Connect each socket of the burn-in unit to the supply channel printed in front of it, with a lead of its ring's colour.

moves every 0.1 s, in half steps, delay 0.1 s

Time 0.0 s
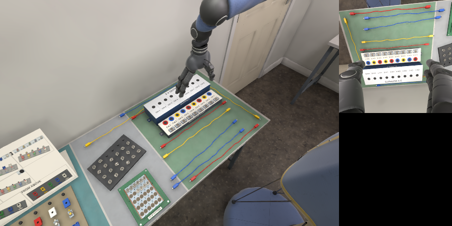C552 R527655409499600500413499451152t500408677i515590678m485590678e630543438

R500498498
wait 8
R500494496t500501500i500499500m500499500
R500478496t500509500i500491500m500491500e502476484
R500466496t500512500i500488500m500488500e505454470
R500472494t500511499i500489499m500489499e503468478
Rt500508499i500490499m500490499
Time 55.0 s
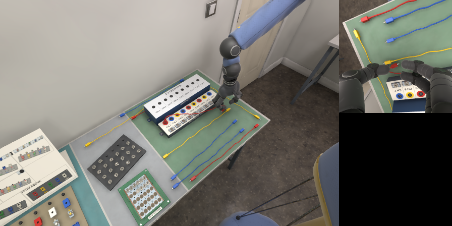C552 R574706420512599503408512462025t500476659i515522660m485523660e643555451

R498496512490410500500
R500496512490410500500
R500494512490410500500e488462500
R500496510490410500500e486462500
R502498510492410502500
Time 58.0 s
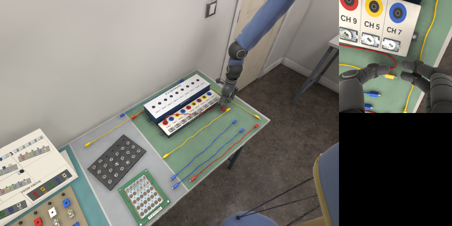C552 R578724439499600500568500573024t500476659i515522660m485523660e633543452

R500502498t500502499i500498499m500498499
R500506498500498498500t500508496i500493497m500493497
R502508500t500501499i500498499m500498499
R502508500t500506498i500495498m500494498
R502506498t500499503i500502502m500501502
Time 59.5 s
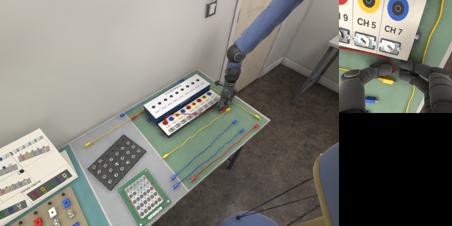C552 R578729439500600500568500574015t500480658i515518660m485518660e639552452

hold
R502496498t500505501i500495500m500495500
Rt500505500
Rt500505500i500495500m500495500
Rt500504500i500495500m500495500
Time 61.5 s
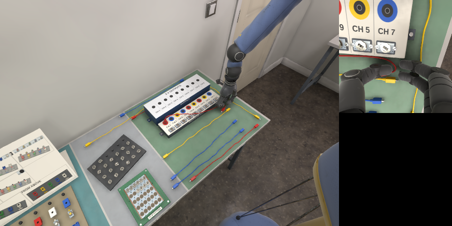C552 R578727439500600500579499561015t500481658i515518660m485518660e638550452

R500496498500524502500
R502496498500514500500t500501500i500499500m500499500
hold
hold
hold
R502500498
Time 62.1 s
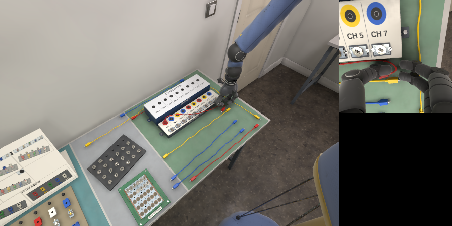C552 R578727439500600500587500549014t500481658i515518660m485518660e638550452

R502504498500502500500
R502504498
R500504500
R500504500
R502504498
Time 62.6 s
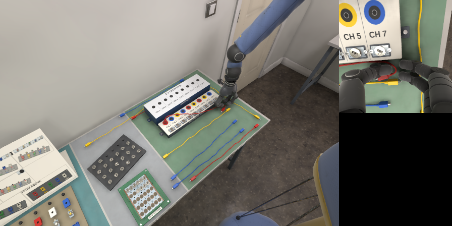C552 R578729440500600500587500549014t500481658i515518660m485518660e640553452

R500504498
R500504498
R502504498
R502496498t500499501
hold
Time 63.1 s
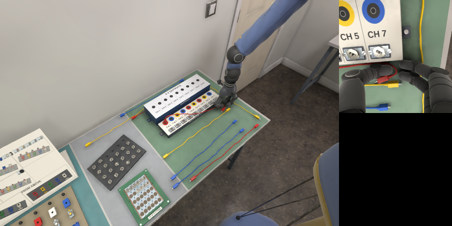C552 R577731439500600500587500549014t500482657i515518660m485518660e642556451

hold
hold
Rt500499501
hold
Rt500502501i500497500m500497500
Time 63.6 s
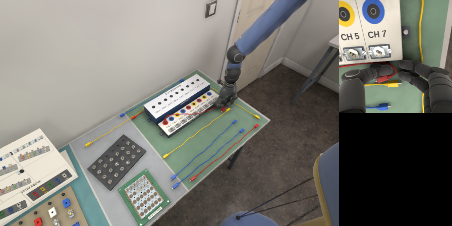C552 R578730440500600500587500549014t500481658i515518660m485518660e642555451

Rt500504500i500495500m500495500
Rt500504500m500495500
Rt500501500i500495500m500495500
Rt500499500i500495500m500495500
Ri500495500m500495500
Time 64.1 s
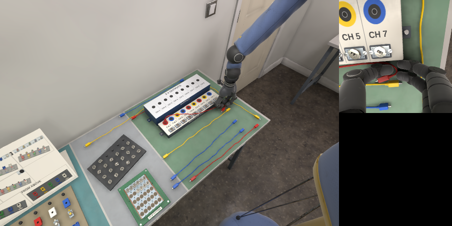C552 R577730439500600500587500549007t500483659i515512660m485512660e642555451

Ri500495500m500495500
Ri500495500m500495500
Ri500495500m500494499
Rt500501500i500499500m500497499
Rt500509496i500495497m500494496
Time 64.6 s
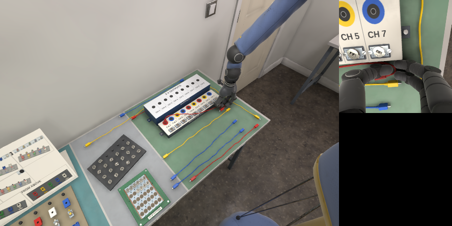C552 R578730440500600500587500549002t500482659i515505660m485507661e641555451

Rt500517491i500490493m500488492
Rt500521487i500485490m500484489
Rt500517489i500487492m500485491
Rt500517490
Ri500489494m500484491
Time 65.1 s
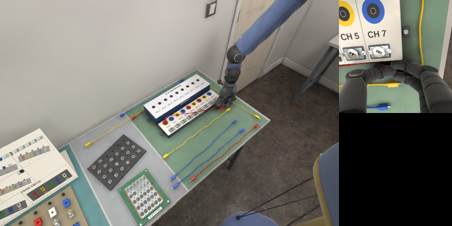C552 R578730440500600500587500549000t500490656i515498656m485504658e642555451

Rt500517489i500489493
Rt500515490i500490494m500485491
Rt500512492i500493495m500487493
R502490498t500509495i500495497m500490495
R502482498t500507496i500496498m500491496
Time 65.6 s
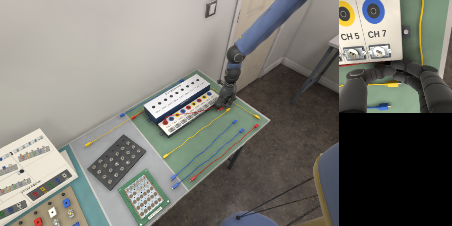C552 R578730439500600500587500549000t500490657i515499658m485504660e642555451

R504474496i500496498
R504466492t500508495
R508460484t500509495m500491495
R509458474i500495497
R511464468t500510494i500495496m500490494
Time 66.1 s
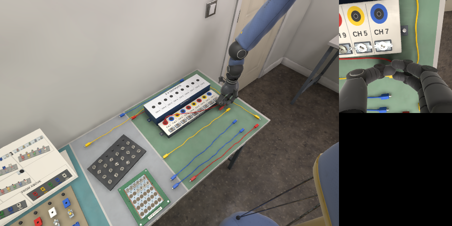C552 R579722437500600500587500549000t500489658i515499658m485503660e634543452

R513472468i500494496
R509484478
Rt500511493
Ri500493496m500489494
Ri500493495m500489493
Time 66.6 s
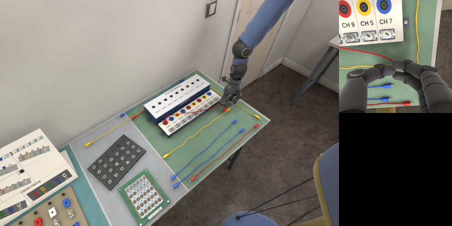C552 R580718432500600500587500549000t500490658i515499658m485503660e630535451

Rt500512492m500488493
hold
Rt500513491m500488492
Ri500492494
Rm500487492
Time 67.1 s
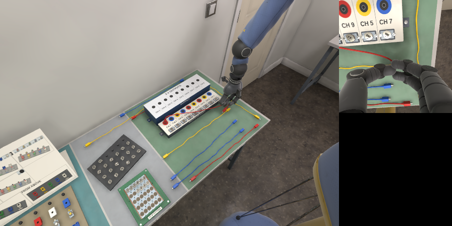C552 R580718432500600500587500549000t500490658i515499658m485503660e630535451

Rt500514491
Rt500514490i500491494m500486491
Rt500515490e516512502
hold
Re526518501
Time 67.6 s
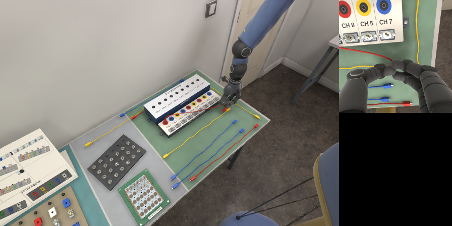C552 R580718432500600500587500549000t500490658i515499658m485503660e631536451

Rt500516489i500490493m500485490
Re524524499
hold
Rt500517488m500484489e518520499
Ri500489492e520520499
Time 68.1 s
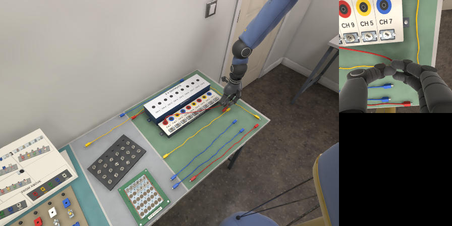C552 R580718432500600500587500549000t500490658i515499658m485504660e636539451

hold
Rt500517487m500483489e518516499
R500490492t500518487i500488492
R499480480502498500500m500483488
R497474462502490500500e508498500
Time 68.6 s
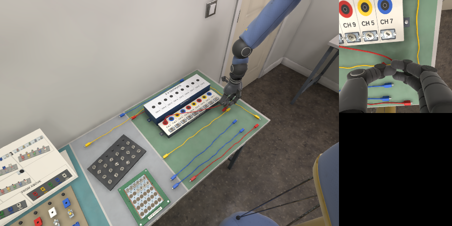C552 R580717431500600500587500549000t500490658i515498658m485503660e640541451

R486474444500476500500e510518500
R478482433500462498500i500488491e508538502
R472490425500448498500e506556504
R468494423498434500500e516574502
R464498427498422500500
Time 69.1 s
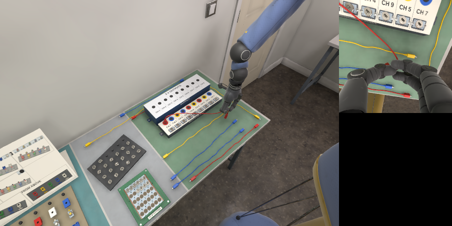C552 R575712415500600500565499576000t500491658i515498658m485503660e642547451

R462508437500426500500
R463518451500444500500
R465530469500466500500
R472534491500486500500
R480532505
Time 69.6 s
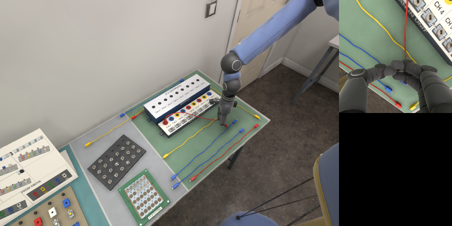C552 R565718402500600500519500598000t500491658i515498658m485503660e646575449

R486524508
R492514506
R498504500
hold
hold
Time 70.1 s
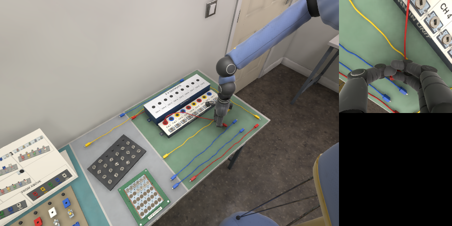C552 R562723404500600500519500598000t500491658i515498658m485503660e646585448

hold
hold
R500498500
hold
hold
hold
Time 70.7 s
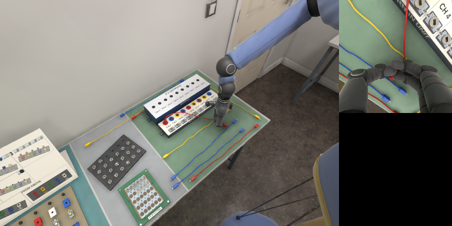C552 R562723404500600500519500598000t500491658i515498658m485503660e646585448

R500498498
R498502500
R498506502500498500500
R496508502
R496506500
R496506500
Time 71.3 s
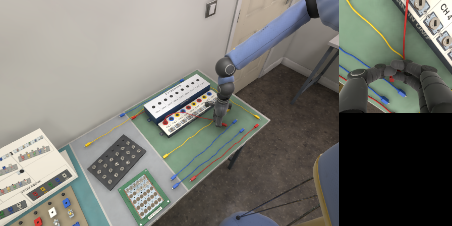C552 R561725405500600500518500598000t500491658i515498658m485503660e646586447

R496508502
R496508502
R496506502
R498506502
R498506502
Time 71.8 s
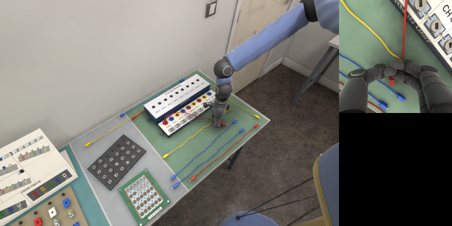C552 R559727406500600500518500598000t500491658i515498658m485503660e646590447

R496506502
R496506502
hold
hold
hold
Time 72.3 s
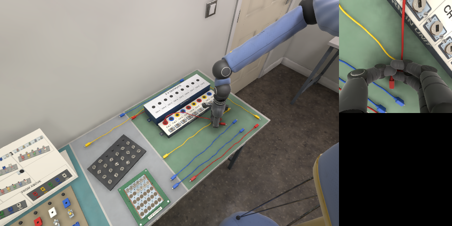C552 R558729407500600500518500598000t500491658i515498658m485503660e646592446

hold
hold
hold
Rt500511491i500496495m500491492
Rt500497498i500511500m500506497
Rt500487503i500518502m500516500
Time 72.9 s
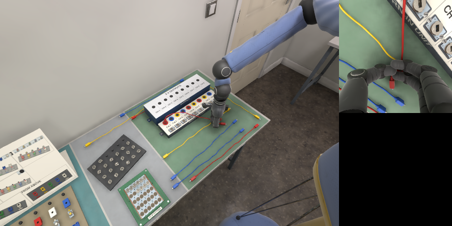C552 R558729407500600500518500598000t500491658i515499658m485503660e646592446

Rt500485504i500516502m500518501
Rt500483504i500515503m500520503
Rt500494500i500510501m500508501
Rt500500499i500508501m500501500
Rm500498500
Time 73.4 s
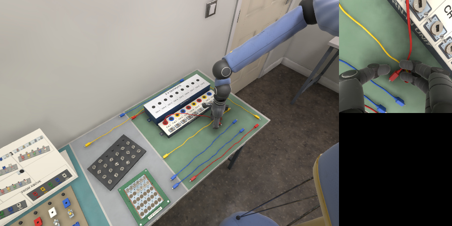C552 R558729407500600500518500598023t500475659i515519660m485523660e646592446

hold
hold
hold
Ri500500501
hold
R500492498i500499501
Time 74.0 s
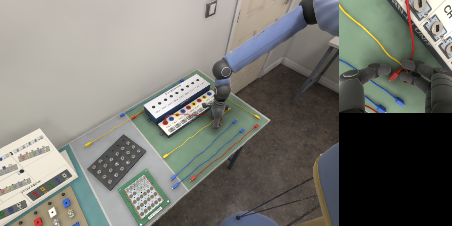C552 R558729407500600500518500598022t500478659i515523660m485521660e646592446

R500470498i500499500
R500444498i500499500
R498416498500504496500i500499499
R494404498500506490500
R494434500500506490500e490500500
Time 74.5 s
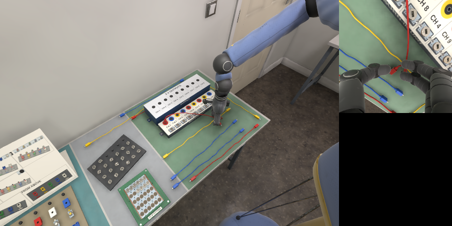C552 R558718407501600500519500598022t500478659i515522661m485521660e645584448

R496474500498504490500i500499500e496530494
R498494498498504492500e494538492
R496494500500504492500
R496492498502504494500
R496492498502504494500
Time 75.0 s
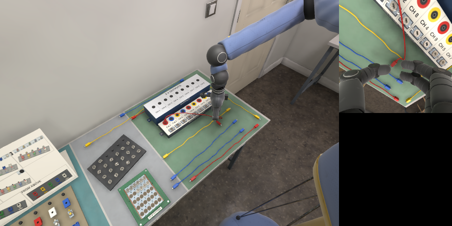C552 R557709407509600498524500597021t500478659i515521660m485521660e643588447

R498492496500504492500e482514499
R498492498500504492500e480506501
R496492500500502494500e482504501
R496492496500502494500e478494505
R496492496500504494500e472484507
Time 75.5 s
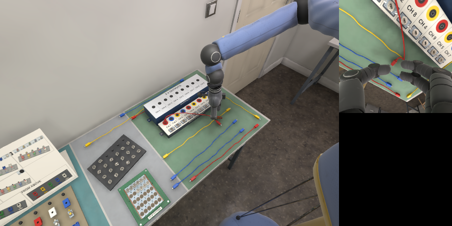C552 R556708407515599498527498596021t500478659i515521660m485521660e638592447

R496492498500504494500e472480507
R500490500500504494500e474478507
R500490500500504494500e474478507
R498492498500504494500e474484505
R496494498500502494500e472484505
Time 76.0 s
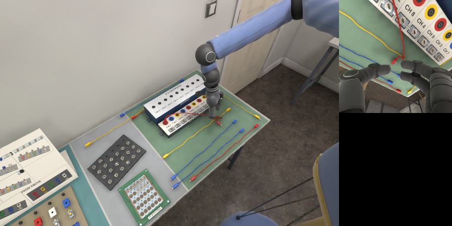C552 R555706407520598497530497595021t500478659i515521660m485521660e630587449

R498492498500504494500e472480505
R498492498500504494500e474480505
R498494496500504492500e470486503
R498498496500504492500e468486503
R498498500500504492500e468482503
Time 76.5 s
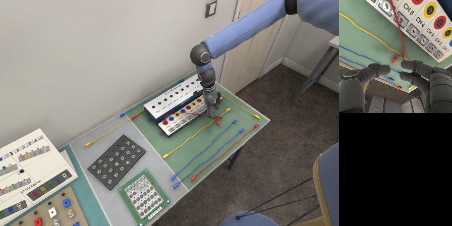C552 R554705407526596496533495594021t500478659i515521660m485521660e622582450

R498496500500504494500e468484501
R498496498500504494500e470484501
R498498498500504492500e472488501
R498498500502504492500e466490499
R498498498502504492500e468490499
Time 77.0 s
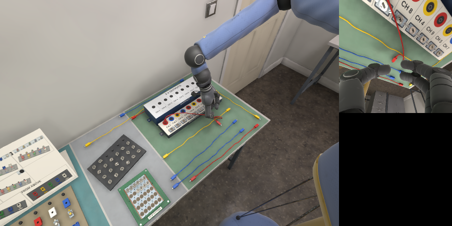C552 R553705408532594494537493593021t500478659i515521660m485521660e614578450

R496498498500504494500e470490499
R498496498500504494500e472490499
R498496498502502492500e468494497
R498496498502502492500e468492497
R498498498500504494500
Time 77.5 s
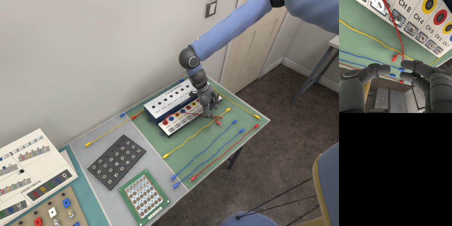C552 R552705408539592494539490591021t500478659i515521660m485521660e605575450

R498498498500504494500e474494497
R500498498502504492500e464492495
R504516496503508482500e436498488
R516544492503514470500e403512477
R524556489503512476500e411510477
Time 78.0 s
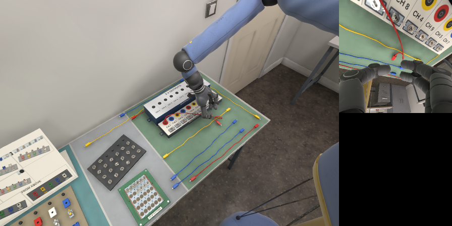C552 R552707408547588492542485589021t500478659i515521660m485521660e595573449

R534556487504506490500e450504485
R536546487e476500493
R532532489
R518516493
hold
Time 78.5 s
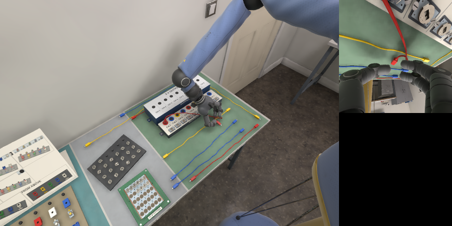C552 R560721405556582491546478586021t500478659i515521660m485521660e582574445

R500498498500500500500
hold
hold
hold
hold
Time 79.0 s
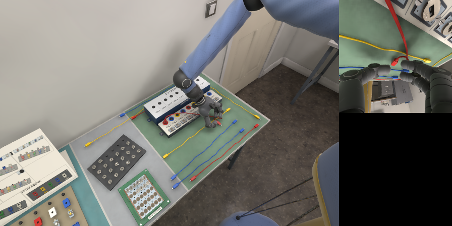C552 R561722405556582491546478586021t500478659i515521660m485521660e582575445

R490474500
R476448503500502500500
R466426509502510504500
R466418517506524510500
R483440529508546514500
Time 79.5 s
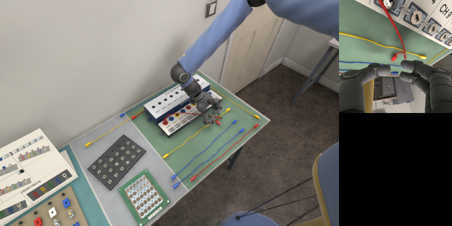C552 R556713407555583489549479585021t500478659i515521660m485521660e585571446

R503474532509562518500
R519512525509566518500
R524540511504558516500
R524556491502536510500e544508503
R521560479e502512500
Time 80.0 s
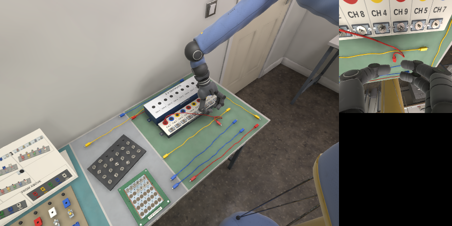C552 R556710413532591473586484548021t500478659i515521660m485521660e613566452

R515550478
R512534484
R510514490
R508504496
hold
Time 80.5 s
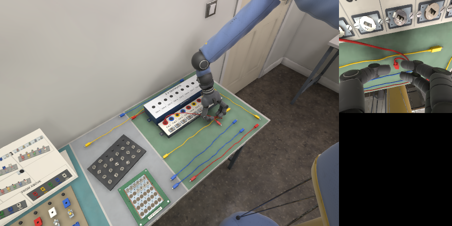C552 R559722409530591472589484543021t500478659i515521660m485521660e612569452

hold
hold
hold
hold
R500496496
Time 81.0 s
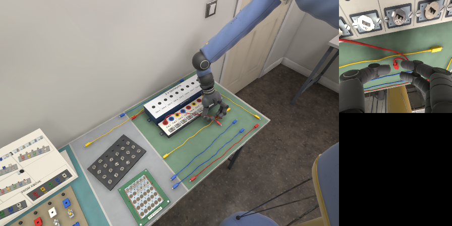C552 R559722409529591472589485543021t500478659i515521660m485521660e612569452

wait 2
R502498498
hold
R502498498500502500500
R504500496
R506502494500502502500
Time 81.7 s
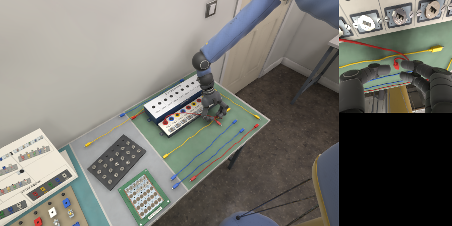C552 R559722409529591471589485542021t500478659i515521660m485521660e612569452

R508502492500502502500
R508502492502504500500
R506504492502504500500
R506504494
R508504494500504502500
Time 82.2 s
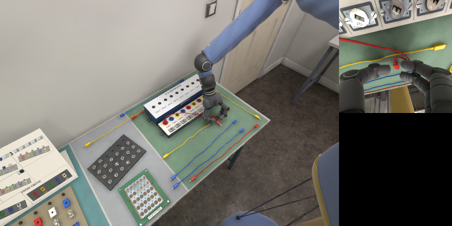C552 R561724407528592471591485540021t500478659i515521660m485521660e614569452

R508504492
R508504492
R504504492
R504504492
R506504492
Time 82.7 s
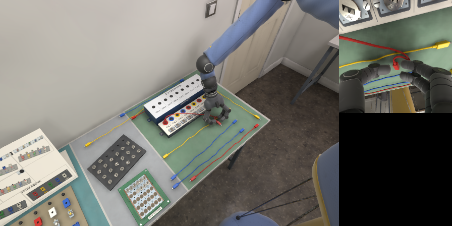C552 R562726406527592471591486538021t500478659i515521660m485521660e615570452

R506504492
R506506492
R508506490
R508504492
R504502494
